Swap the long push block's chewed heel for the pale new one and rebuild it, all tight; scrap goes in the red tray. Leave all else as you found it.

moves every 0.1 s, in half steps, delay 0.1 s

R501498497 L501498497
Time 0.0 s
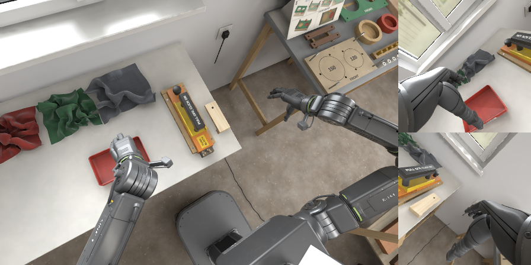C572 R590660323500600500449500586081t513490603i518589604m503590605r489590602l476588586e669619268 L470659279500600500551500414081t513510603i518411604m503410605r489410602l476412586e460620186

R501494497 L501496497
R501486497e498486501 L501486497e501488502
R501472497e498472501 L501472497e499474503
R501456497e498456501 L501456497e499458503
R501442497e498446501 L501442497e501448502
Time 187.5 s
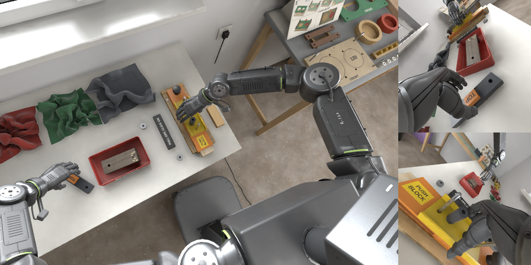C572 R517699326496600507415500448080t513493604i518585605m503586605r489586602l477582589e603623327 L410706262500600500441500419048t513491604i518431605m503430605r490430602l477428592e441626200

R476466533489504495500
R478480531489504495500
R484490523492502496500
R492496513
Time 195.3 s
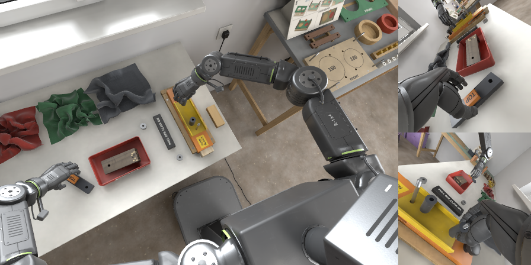C572 R509692340497600500413498450017t512523604i517553605m504552605r489547602l477548592e594626325 L410706262500600500441500419048t513491604i518431605m503430605r490430602l477428592e441626200

R502514499
hold
Rt501507498i500493498m500497499
hold
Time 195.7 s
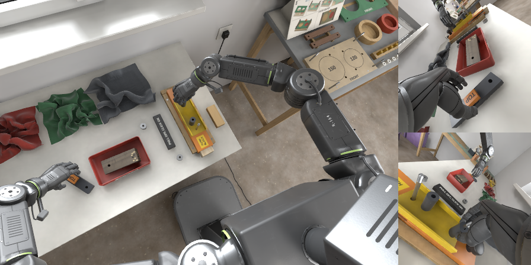C572 R509695340497600500413498450017t512522604i518553605m504552604r489547602l477548592e594628325 L410706262500600500441500419048t513491604i518431605m503430605r490430602l477428592e441626200

R504500499t501509498
Rt501510498
Rt501512498i500492498m500496499
Rt501508498i500494498m500497499
Rt500503499i500498499m500499499
Rt500499500i499500500m500501500r500501500l500501500
Rt500498500i499501500m500501500r500502500l500502500
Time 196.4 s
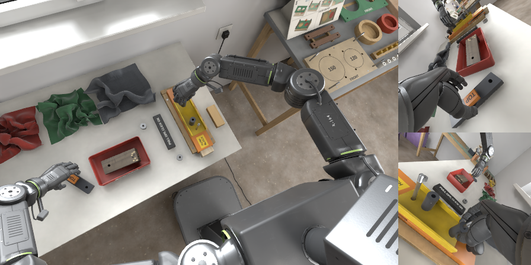C572 R509695340497600500413498450018t512523604i518553605m504553605r489547602l477548592e594628325 L410706262500600500441500419048t513491604i518431605m503430605r490430602l477428592e441626200

Rt500498500i500502500m500502500r500503500l500503500
Rt500497500i500502500m500503500r500503500l500503500
Rt500495500i500507500m500506500r500507500l500507500
Rt500493500i500509500m500509500r500510500l500511500
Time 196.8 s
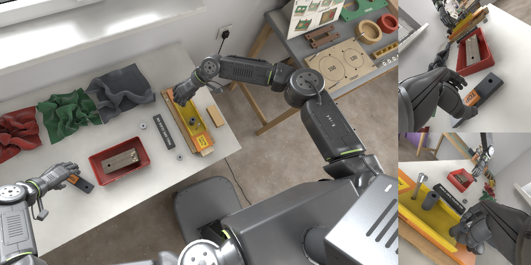C572 R509695340497600500413498450023t512520604i518556605m504555605r489550602l477551592e594628325 L410706262500600500441500419048t513491604i518431605m503430605r490430602l477428592e441626200

Rt500495500r500513500l500512500
Rl500510500
Rm500502501
hold
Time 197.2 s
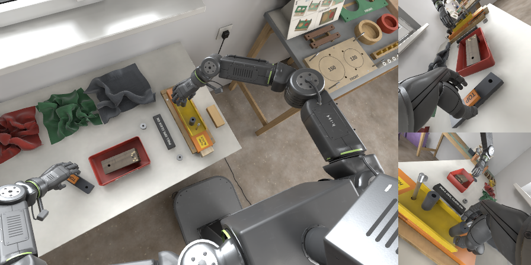C572 R509695340497600500413498450037t512514604i518564605m504564605r489563602l477565592e594628325 L410706262500600500441500419048t513491604i518431605m503430605r490430602l477428592e441626200

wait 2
R503496498
R502484496
R506472491
R516470470499500498500e518468510
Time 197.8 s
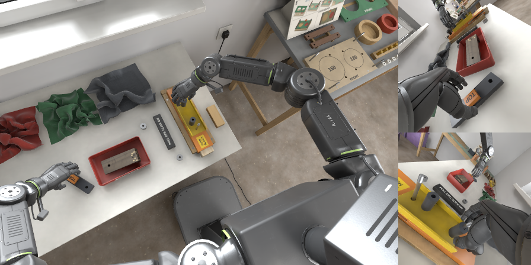C572 R509694340497600500413498450039t512513604i518564605m504565606r489565602l477567592e594628325 L410706262500600500441500419048t513491604i518431605m503430605r490430602l477428592e441626200

R528476448
R537484428501500497500
R542492418
R542500415499500496500
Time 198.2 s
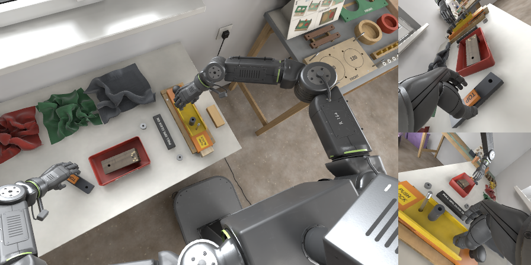C572 R513690332498600501413499450039t512513604i518564605m504565606r489565602l477567592e599623327 L410706262500600500441500419048t513491604i518431605m503430605r490430602l477428592e441626200

R540508419e528468506
R530516440
R519522464
R511520483
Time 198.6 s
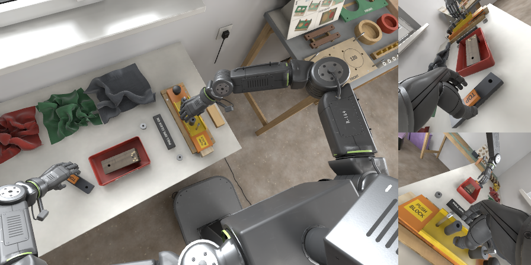C572 R518692321500600501413500450039t512513604i518564605m504565606r489565602l477567592e604617328 L410706262500600500441500419048t513491604i518431605m503430605r490430602l477428592e441626200

R506514494
R503508498
hold
R503500498
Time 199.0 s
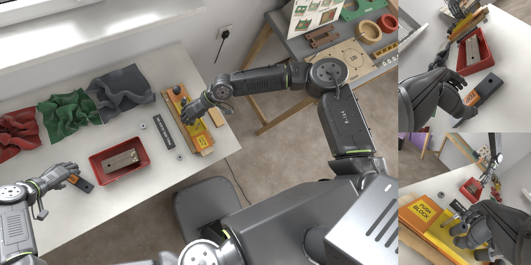C572 R519694320500600500413500450039t512513604i518564605m504565606r489565602l477567592e604618328 L410706262500600500441500419048t513491604i518431605m503430605r490430602l477428592e441626200

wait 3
R502498499500502500500t500507500i500494500m500494500r500494500l500496500
Rt500512500i500488500m500488500r500488500l500490500
Rt500510500i500491500m500491500r500491500l500492500
Rt501505499i500497499m500498499r500494500l500492500
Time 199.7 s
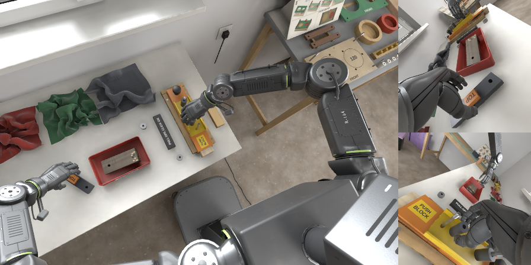C572 R519694320500600500413500451027t512519604i518559606m504559606r489559603l477562592e604618328 L410706262500600500441500419048t513491604i518431605m503430605r490430602l477428592e441626200

Rt501509498i500496499m500498499r500495500l500493500
Rt501510498i499495499m500498499
Ri499494498
R503498498t501509498i499492498m500496499r500498500l500498500
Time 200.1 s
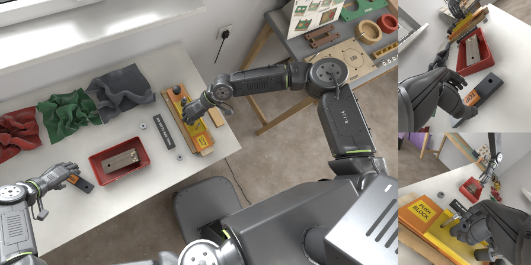C572 R519694320500600500413500451018t513525604i518556606m504555605r489551603l476553592e604618328 L410706262500600500441500419048t513491604i518431605m503430605r490430602l477428592e441626200

Ri500492498
R503496498t501510497m500496499
R503484498
R503468498
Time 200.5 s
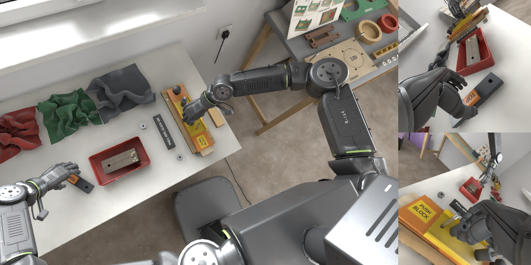C572 R519694319500600500413500451017t513525604i518555605m503555605r489549603l476551592e604618328 L410706262500600500441500419048t513491604i518431605m503430605r490430602l477428592e441626200

R502442499t500510497
R502424499t500508498i499494499e512456500
R502414499t500507499m500497499e509452499
R505416497e511452498
